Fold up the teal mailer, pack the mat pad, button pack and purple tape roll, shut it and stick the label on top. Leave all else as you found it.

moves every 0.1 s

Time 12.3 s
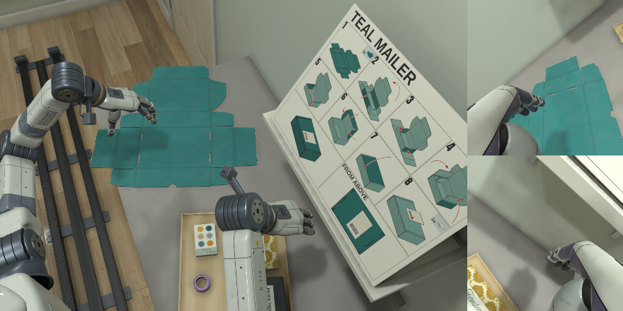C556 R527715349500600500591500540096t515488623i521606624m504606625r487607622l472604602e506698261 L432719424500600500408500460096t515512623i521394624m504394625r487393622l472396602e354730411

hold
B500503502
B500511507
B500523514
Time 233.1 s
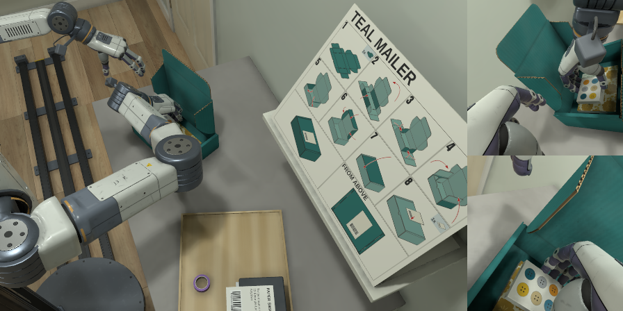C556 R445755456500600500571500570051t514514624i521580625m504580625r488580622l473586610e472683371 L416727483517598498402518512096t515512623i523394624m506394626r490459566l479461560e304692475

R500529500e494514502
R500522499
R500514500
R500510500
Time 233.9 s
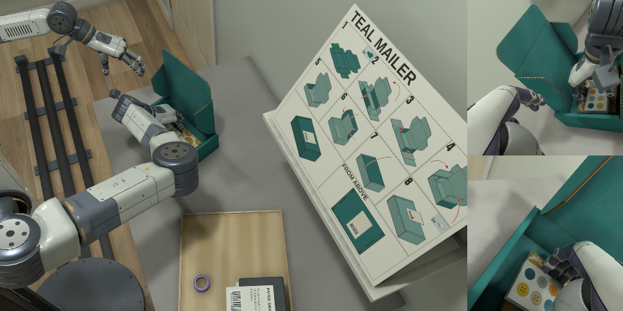C556 R445764456500600500571500570051t515514624i521580625m504580625r488580622l473586610e470689372 L416727483517598498402518512096t515512623i523395624m506394626r490459566l479461560e304692475

hold
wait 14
Rt501539488
Rt500521497i500488499m500494499r500497500l500501500
Rt501500500i500499500m500499500r500499500l500501500
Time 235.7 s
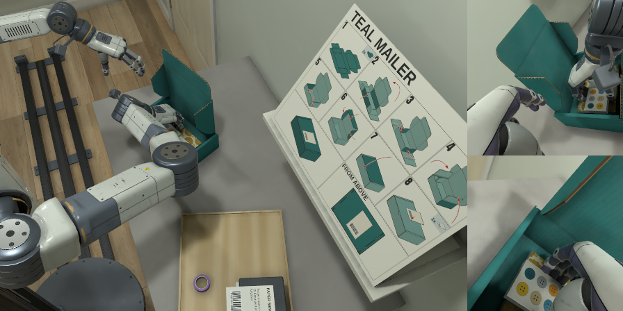C556 R445764456500600500571500570052t516514625i521580625m504580625r487580622l473587610e470689372 L416727483517598498402518512096t515512623i523394624m506394626r490459566l479461560e304692475

Rt500498500i500502500m500502500r500502500l500502499
Rt500497500i500504500m500504500r500504500l500503499
Rt500490499i500510500m500511500r500510500l500508497
Rt499486499i500514500m500516500r500512500
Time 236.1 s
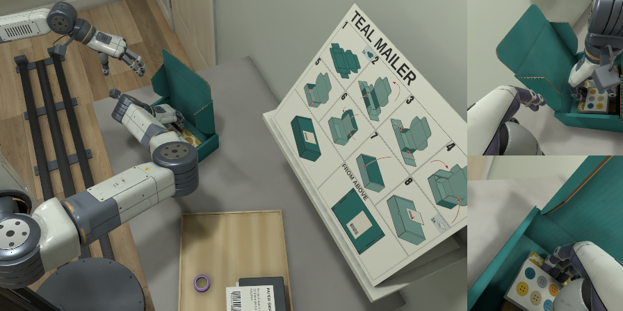C556 R445764456500600500571500570066t516506624i521588625m504586625r487587622l473590609e470689372 L416727483517598498402518512096t515512623i523395624m506394626r490459566l479461560e304692475

Rt499487499i500507500m500516500r500507500l499508497
Rt499497500i499500500m500512500l499504499
Rt500503501l499500500
Rl500498501
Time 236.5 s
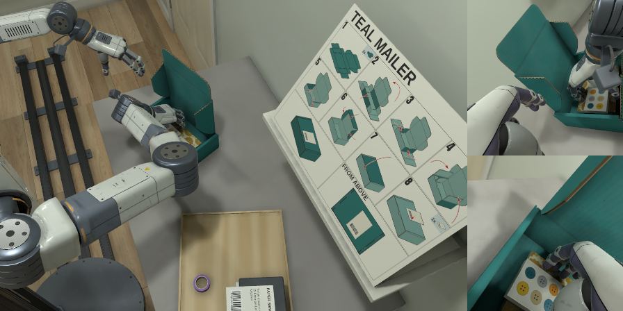C556 R445765456500600500571499570080t515500624i521591625m504599625r487592622l472594607e470689372 L416727483517598498402518512096t515512623i523395624m506394626r490459566l479461560e304692475

Rm500501500
hold
R501497500m500497500
R501490500m500495501
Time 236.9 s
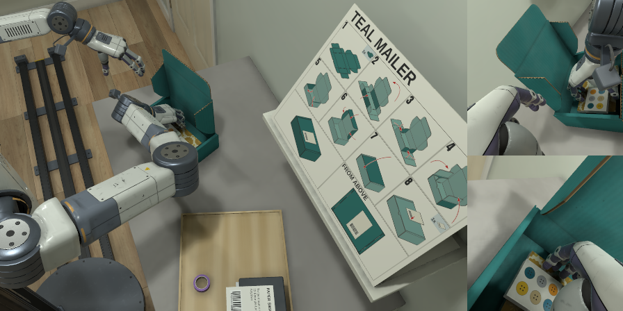C556 R445764456500600500571500570078t515502625i521591625m504598625r487592622l472593608e470689372 L416727483517598498402518512096t515512623i523395624m506394626r490459566l479461560e304692475

R500478501m500494501
R499466500m500495500e507478500
R496461496t500504500i500497500m500495500r500496500l500497501
R490464490m500495500
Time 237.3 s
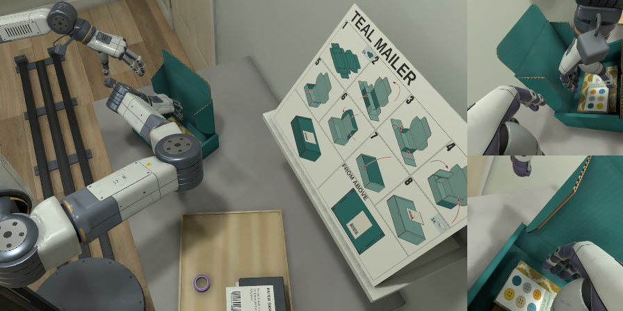C556 R444751455500600500571499570072t515504625i520590625m504591625r487590622l472591608e473682371 L416727483517598498402518512096t515512623i523395624m506394626r490459566l479461560e304692475

R493475478499499500500t500503500i500498500m500499500
R507486464499498500500t500513500i500493500m500496500
R519496453500497500500t499500500i501500500m500499500e529490461
R524499448500497500500t500509500i500495500m500496500
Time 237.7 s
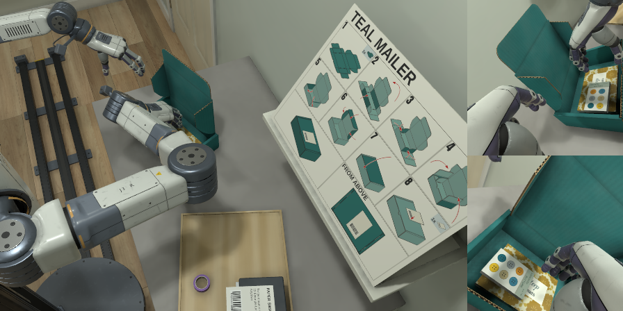C556 R447745440501600500569499572062t515510625i521586626m504588626r487588622l472590609e481677362 L416727483518598498402518512096t515512623i523394624m506394626r490459566l479461560e304692475

R523499449500497501500t500494500i500503500m500500499
R522499449499496501500i500502500m500500499
R521499449499495500500m500501500e521491445
R520500449499493500500e517489443
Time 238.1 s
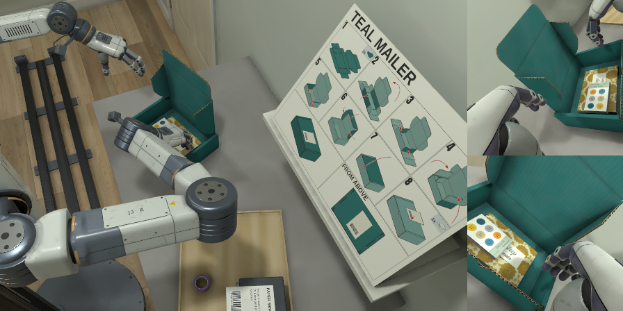C556 R456745419500600500564500577067t515506625i521588626m504588625r487588622l472590609e491675340 L416727483518598498402518512096t515512623i523395624m506394626r490459566l479461560e304692475

R519501448499491500500e513491438
R517501447499489500500e509492432
R515501447500487500500e502491431
R514502446500486500500e496491427
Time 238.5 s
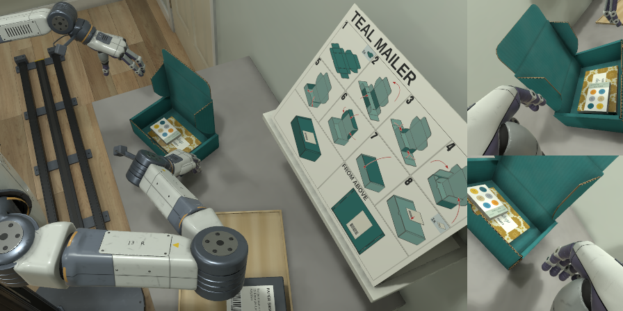C556 R463745397501600500551500586067t515506625i521588626m504588625r487588622l472590609e495671314 L416727483518598498402518512096t515512623i523395624m506394626r490459566l479461560e304692475

R514502446500485501500e489489423
R514503446499485501500
R514502446499485500500
R513503446500486500500
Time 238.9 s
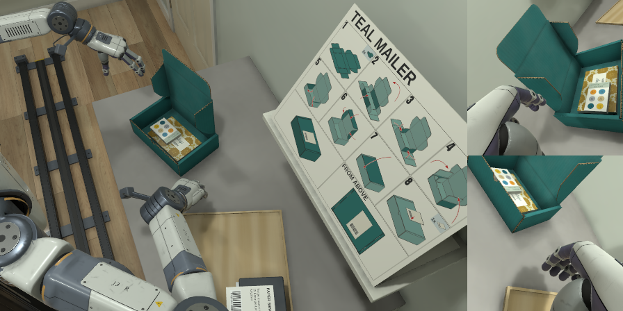C556 R469746375500600499531500595067t515506625i521588626m504588625r487588622l472590609e488667282 L416727483518598498402518512096t515512623i523395624m506394626r490459566l479461560e304692475

R513502447500486501500
R514502448500486500500
R514502450500486500500
R513503449499486500500e455500456 Le499500500
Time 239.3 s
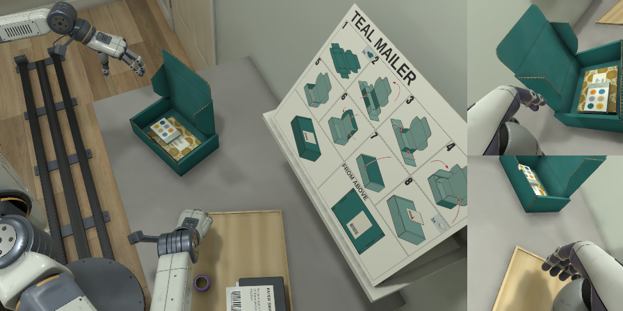C556 R474747354500600500513500599067t515506625i521588626m504588625r487588622l472590609e470668256 L416727483518598498402518512096t515512623i523395624m506394626r490459566l479461560e304692475

R514502449499485500500
R514503447499485500500
R512501455500487500500
R507501473500492500500
